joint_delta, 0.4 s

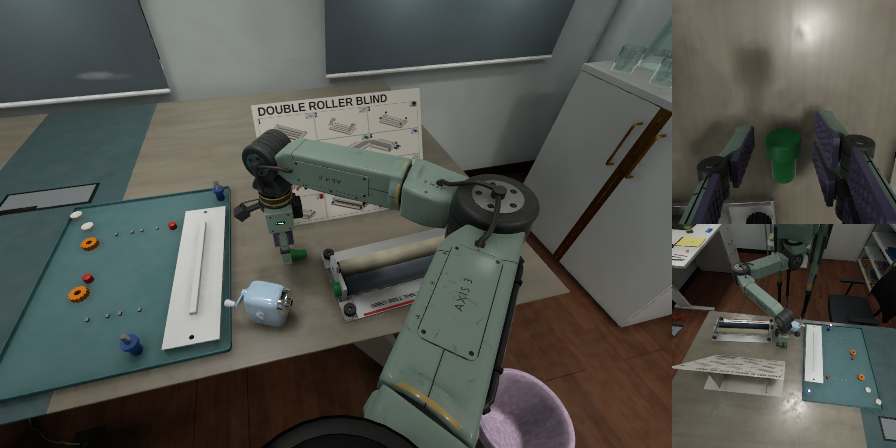R joints 36 95 -93 103 -86 87 -38, 713 133 791, 0 0 -100, 97 26 0, 46. Torso joints 610. Base. Head 2 45. Camera 237 3 1343, 71 2 -70, 3 -100 0

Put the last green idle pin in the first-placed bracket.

R500492489501489490501500 B500500500 E501500
